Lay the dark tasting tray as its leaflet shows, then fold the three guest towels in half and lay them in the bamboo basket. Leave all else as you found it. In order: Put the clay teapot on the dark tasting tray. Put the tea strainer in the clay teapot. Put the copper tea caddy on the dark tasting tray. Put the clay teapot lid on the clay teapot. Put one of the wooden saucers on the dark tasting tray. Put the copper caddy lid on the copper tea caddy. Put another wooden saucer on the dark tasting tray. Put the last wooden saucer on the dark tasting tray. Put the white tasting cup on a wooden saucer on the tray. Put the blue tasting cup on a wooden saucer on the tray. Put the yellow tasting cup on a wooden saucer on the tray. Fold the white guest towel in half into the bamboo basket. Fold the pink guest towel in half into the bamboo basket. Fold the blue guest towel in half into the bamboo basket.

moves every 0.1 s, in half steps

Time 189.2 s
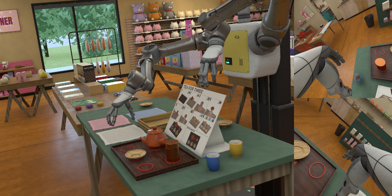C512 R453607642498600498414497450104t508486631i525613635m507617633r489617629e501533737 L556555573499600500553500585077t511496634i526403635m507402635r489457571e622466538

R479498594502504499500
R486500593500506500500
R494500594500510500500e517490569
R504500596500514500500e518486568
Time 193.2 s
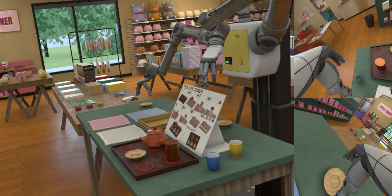C512 R477617842499600500425499566104t508486631i525613635m507617633r489617629e559505814 L556555574499600500553501585077t511496634i526403635m507402635r489457571e622466538

R511544541
R503534512
R504520498
hold
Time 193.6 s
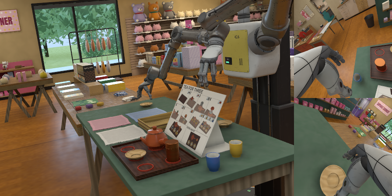C512 R478625847499600501428499569104t508486631i525613635m507617633r489617629e556511813 L556555574499600500553501585077t511496634i526403635m507402635r489457571e622466538

hold
hold
hold
hold
R504498498
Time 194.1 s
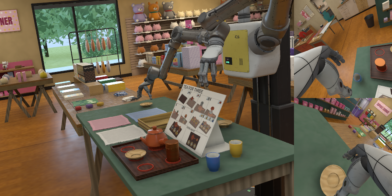C512 R478625847499600501428498569104t508486631i525613635m507617633r489617629e556511813 L556555574499600500553501585077t511496634i526403635m507402635r489457571e622466538

R505498496
hold
hold
R502496499
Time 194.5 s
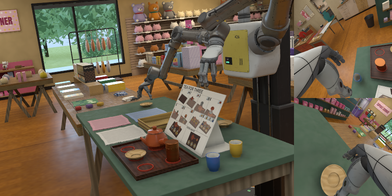C512 R478625847499600501428498569104t508486631i525613635m507617633r489617629e556511813 L556555574499600500553501585077t511496634i526403635m507402635r489457571e622466538

hold
R504500498t500498499i500506497m500502499r500502499
R506506498t500497498i500507496r500503498
R507512497m500502499
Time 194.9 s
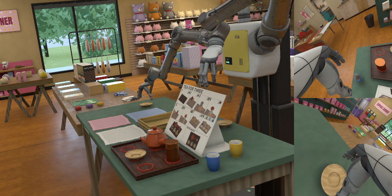C512 R479626847499600501428498569104t508484630i525615634m507618632r489619628e556511814 L556555574499600500553501585077t511496634i526403635m507402635r489457571e622466538

R507518497
R507522497
R507522497
R505522496
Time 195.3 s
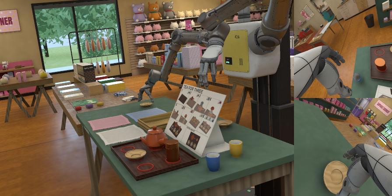C512 R480632846499600501428499569104t508484629i525616634m507619632r489620627e556515814 L556555574499600500553501585077t511496634i526403635m507402635r489457571e622466538

R504524498
R502520499501502502500
R504514498
R504506498
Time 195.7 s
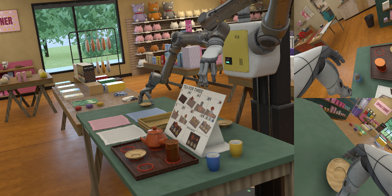C512 R480636846498600501429498570104t508484629i525616634m507619632r489620627e555519814 L556555574499600500553501585077t511496634i526403635m507402635r489457571e622466538

hold
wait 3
Rt500502502i500494502m500496502r500497502
Rt500504503i500492502m500495503r500496503
Rt500505503m500495503r500495503
